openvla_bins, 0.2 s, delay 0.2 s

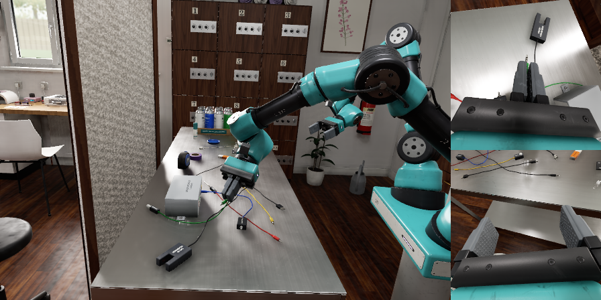R 425 -79 1375, -87 44 -23, -38 -30 88, 94. L 7 120 821, -45 75 -49, -88 -27 39, 4. Camera 479, 4 -95 -30

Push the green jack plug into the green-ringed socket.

128 128 128 128 128 128 255 128 125 142 125 156 136 1
